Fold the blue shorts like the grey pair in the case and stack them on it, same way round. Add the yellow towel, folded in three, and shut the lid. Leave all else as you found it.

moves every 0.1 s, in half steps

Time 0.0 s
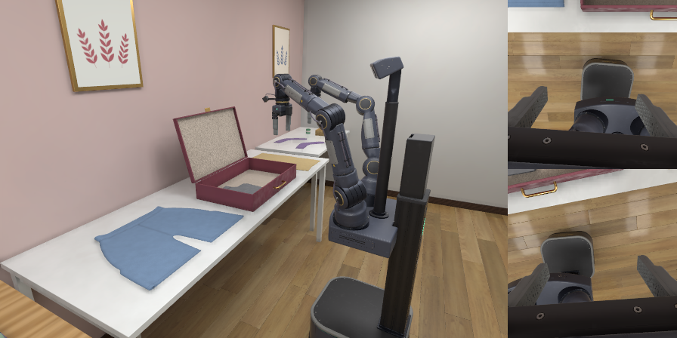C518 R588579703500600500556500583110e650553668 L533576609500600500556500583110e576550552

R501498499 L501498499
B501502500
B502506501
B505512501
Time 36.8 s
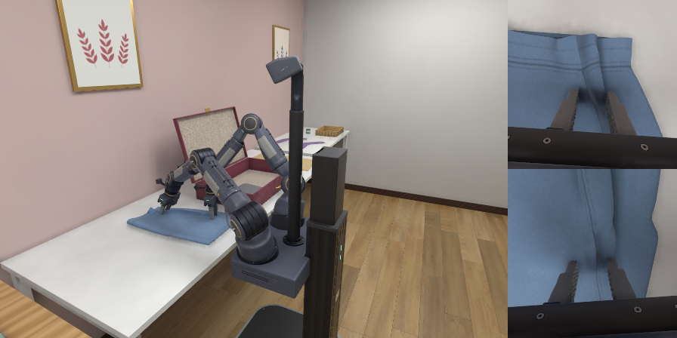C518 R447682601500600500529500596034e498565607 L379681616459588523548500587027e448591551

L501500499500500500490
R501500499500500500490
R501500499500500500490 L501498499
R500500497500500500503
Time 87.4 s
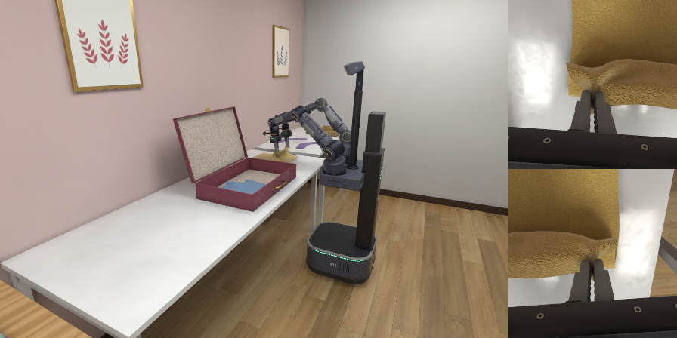C518 R567660876513599493549500587004e633572863 L542660831513599493549500587004e576576770

R459558526496500493500 L456560526496500493500
R467560521497500494500 L467560521497500494500
R477556514497500494500 L477556514499500496500
R483550508 L484550510499500499500
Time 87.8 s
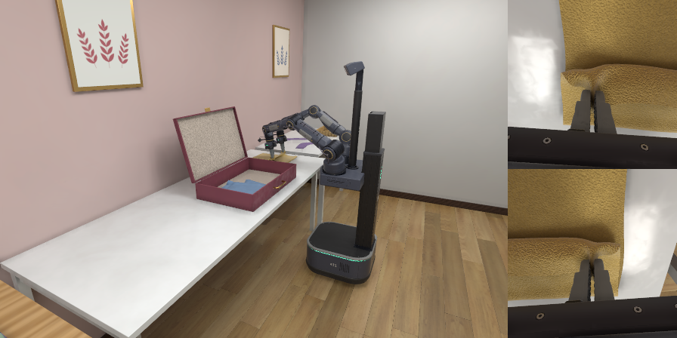C518 R560673880518598490549500587004e621586866 L535673835518598490549500587004e570592779

R490538504 L490540504499500499500
R494530503500500500500 L493530501
R499516501 L497516500
R500504500
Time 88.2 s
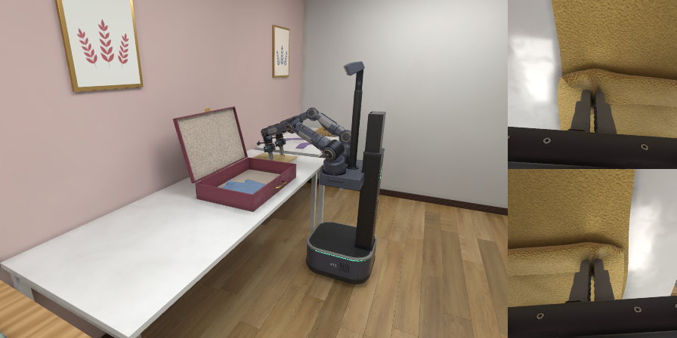C518 R559679881518598490549500587004e618591866 L534679836518598490549500587004e568597781

hold
hold
R509484494 L509484494
R517466489 L517466489501500501500
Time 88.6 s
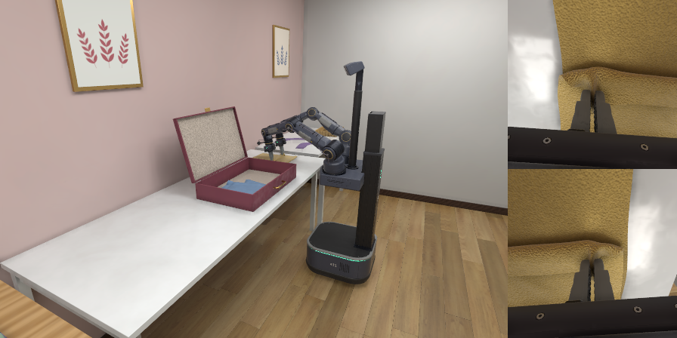C518 R559678881518598490549500587004e619590866 L534678835518598490549500587004e568596781

R524450485500500503500 L523450486
R526446483501500504500 L527446485500500503500
R530444482 L530444482501500504500
R534442478503500503500 L534442478
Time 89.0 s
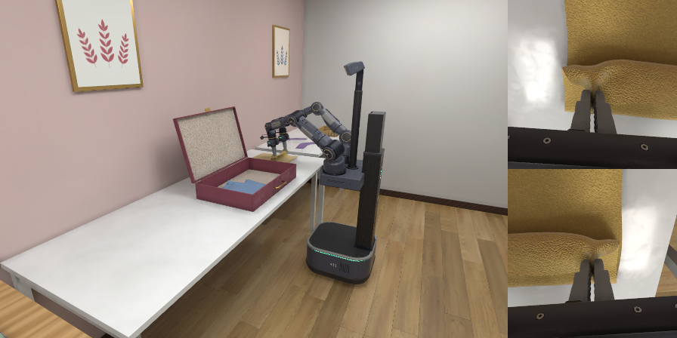C518 R566665877516598491549500587004e626580865 L540665832515598491549500587004e572585776

R544436474503500503500 L543436472503500503500
R553434468503500506500 L554434467503500506500
R560440464503500506500 L560440464503500506500
R563450461503498506500e574452487 L563450461503500506500
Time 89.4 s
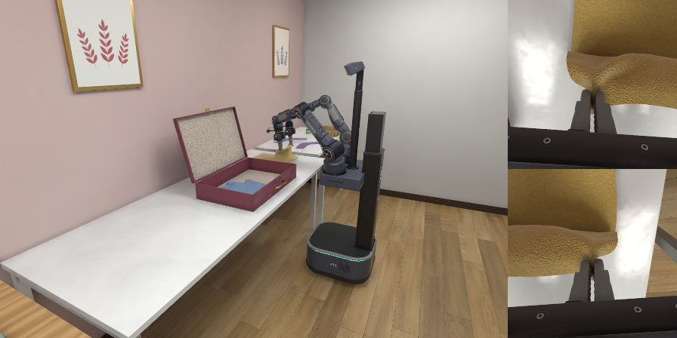C518 R577652870511599494549500587004e640566861 L552652825511599493549500587004e580570765

R563466461503500506500 L563466461504500504500
R560478464503500503500 L560478464504500504500
R550486468503500503500 L551488470
R534494478 L536494479500500503500
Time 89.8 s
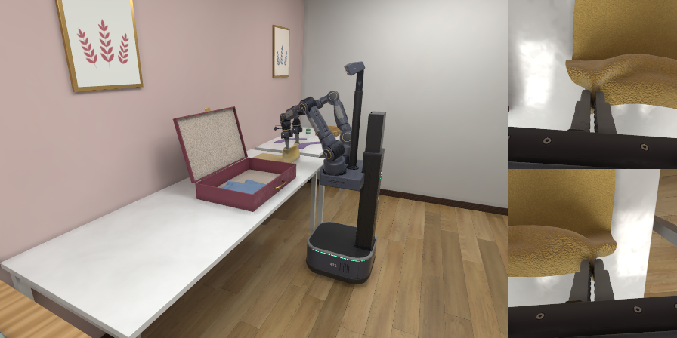C518 R589648864508600496549499587004e654559858 L564648819508600496549500587004e588560755

R513504493499500499500 L513504493499500499500
R491512506497500497500 L491512506e480514511
R476522515496500496500 L474524514497500494500
R470528518496500493500 L469528517496500493500
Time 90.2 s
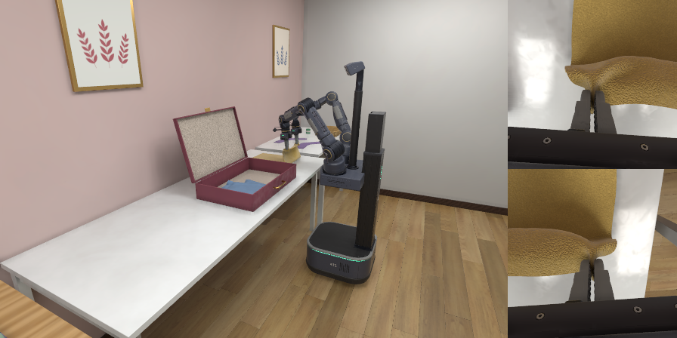C518 R586652865511599494549500587004e652560859 L561652820511599494549500587004e585562757

R469532519496500493500 L469532519496500493500
R470532518496500493500 L470532518496500493500
R470534518496500493500 L469534517496500493500
R467536518496500493500 L467536518496500493500
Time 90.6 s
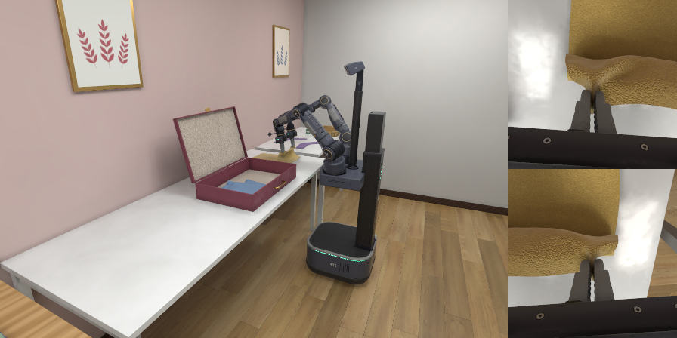C518 R580658869516598491549500587004e640567862 L555658824516598491549500587004e579570765

R467538518496500493500 L467538518496500493500
R467538518497500491500 L467538518496500493500
R467538518496500493500 L467536518496500493500
R466538519497500494500 L467538518496500493500
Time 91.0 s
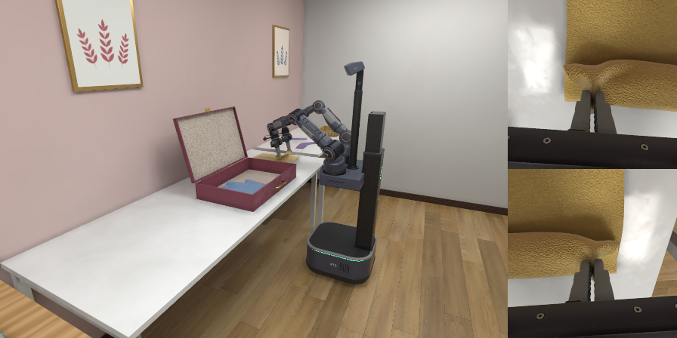C518 R572667873522597488549500587004e629577865 L547667828522597488549500587004e573581773

R466538519497500494500 L467540518497500494500
R469536517497500494500 L467538518497500494500
R474530514497500497500 L472530514
R480522511497500497500 L481522510499500499500
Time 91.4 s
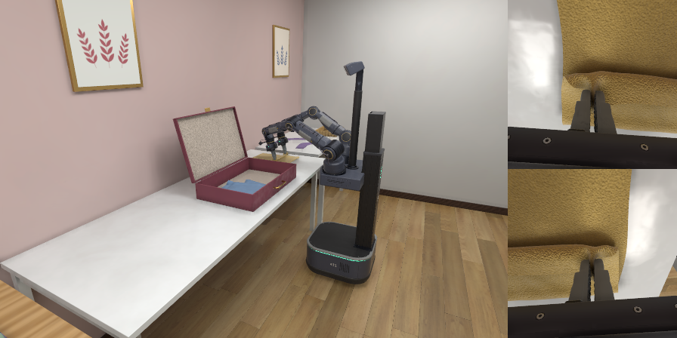C518 R565675877526595485549500587004e620588866 L540675832526595485549500587004e568594779

R490510504 L491510506499500499500
R497504500
hold
hold
hold
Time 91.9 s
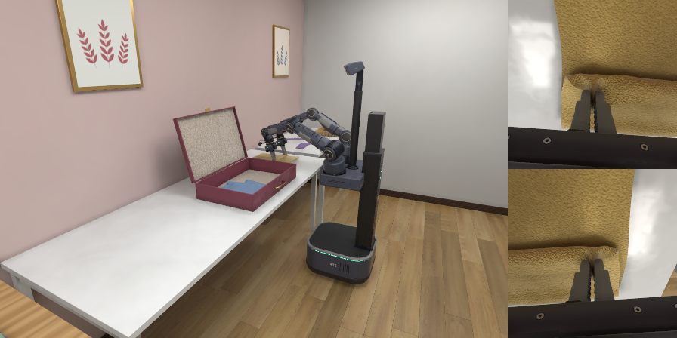C518 R564676878527595485549500587004e618591867 L539676833527595485549500587004e568598781

R503498503500500500534 L499500496500500500534
R503496506 L496498493
R503496509501500501500 L493498490501500501500
R504496510 L492496489
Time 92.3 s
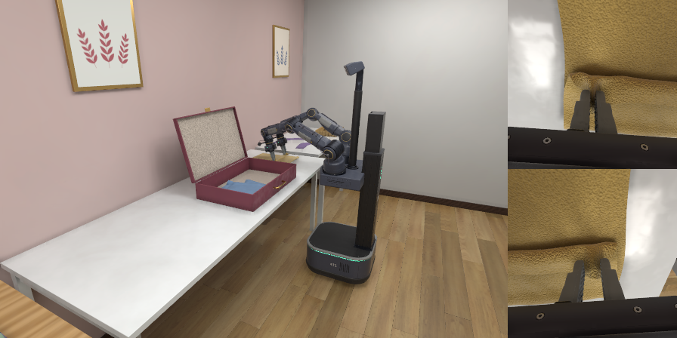C518 R564676879527595485549500587026e618591867 L538676832526595485549500587012e567597780

R504496510501500501500 L493496490501500501500
R500496508503500503500 L492496494501500501500
R496496507503500506500 L490496498503500506500
R491494508504500507500 L487494501504500507500
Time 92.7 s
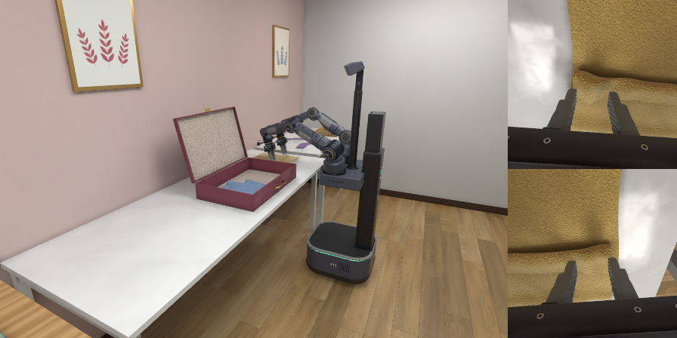C518 R564676881525596486549500587038e619590868 L536676831524596486549500587038e567596779

R487490510507500510500 L486490505505500511500
R481486512508500514500 L480488508508500514500
R480486514510500516500 L477486511510500516500
R476486515511500517500 L474484511511500517500
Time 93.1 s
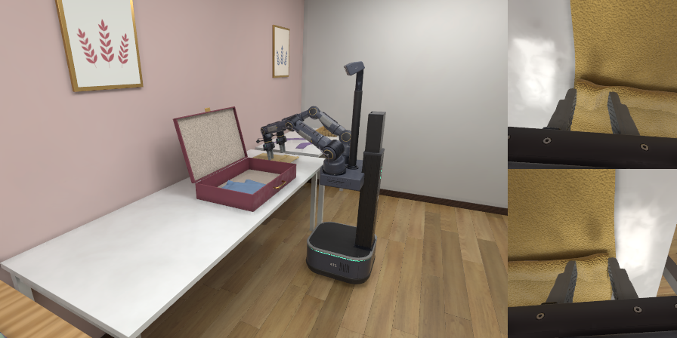C518 R560674884517598491549500587038e621588867 L532674833517598491549500587038e568593778

R470480515511500520500 L472480514511500520500
R467472518512500521500 L467472518512500521500
R463466522512500524500 L463466522514500523500
R457460525514500526500 L456462523514500526500
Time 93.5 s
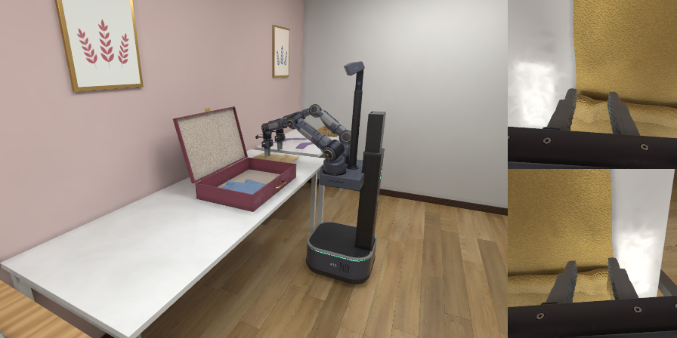C518 R552668889500600500549500587038e624584866 L524669837500600500549500587038e570588776

R453458526517500529500 L453458526517500529500
R452462525517500529500 L453462526517500529500
R452470525515500527500 L452468525517500529500
R454480525515500524500 L454480525514500526500
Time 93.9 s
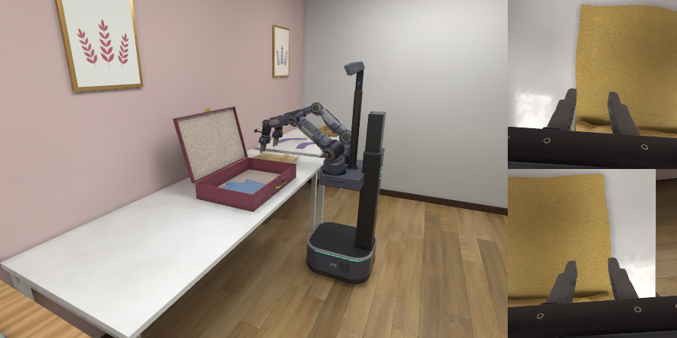C518 R543661894482598510549500587038e626581865 L514661842482598510549500587038e572585776

R453492526515500524500 L453494526514500526500
R454504525514500526500 L453504526514500523500
R452514528514500526500 L452514528514500523500
R450520529514500523500 L452520528514500526500
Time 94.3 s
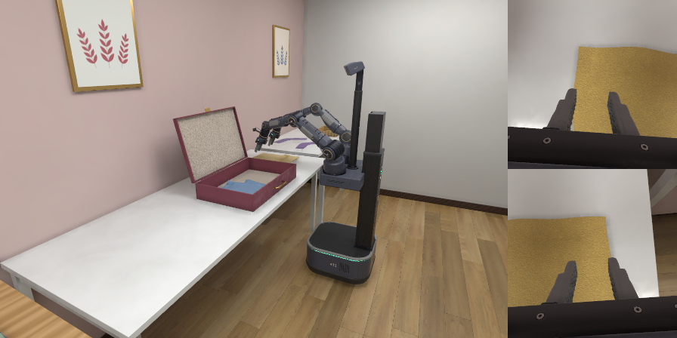C518 R531661900463590521549500587038e624582865 L503661849463590521549500587038e572587778

R449526528514500523500 L452526528514500526500
R452526525514500523500 L452526528514500523500
R456526523512500521500 L454526525512500521500
R459524521511500520500 L460524522511500520500
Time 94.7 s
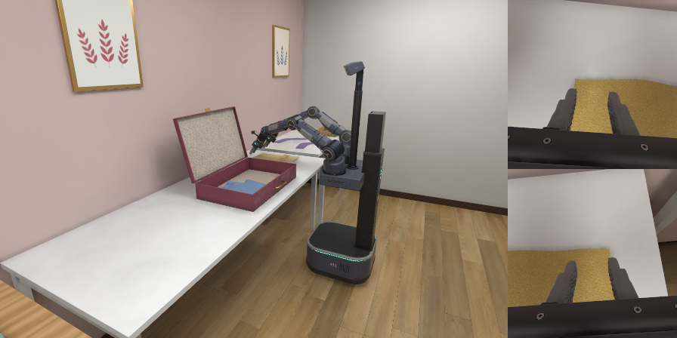C518 R520667906449581529549500587038e619589865 L492667855448580529549500587038e571593782

R469520517510500516500 L470520518508500514500
R476514512507500513500 L476514512508500511500
R487506504 L487508504
L497500500
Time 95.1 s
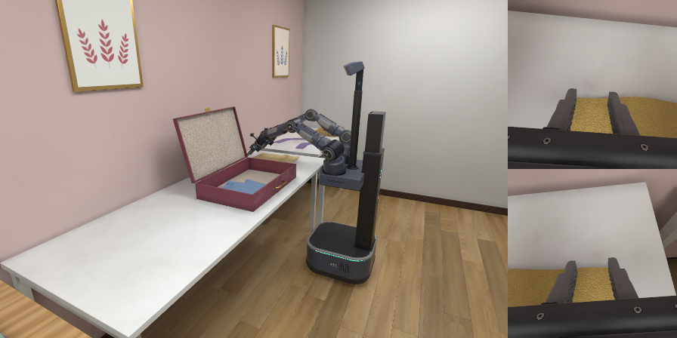C518 R515671909442575532549500587038e616593865 L486671858442574533549500587038e571598785

hold
R501498499
R504498496500500500518 L506498497500500500518
R523492483496500493500 L526492489496500493500
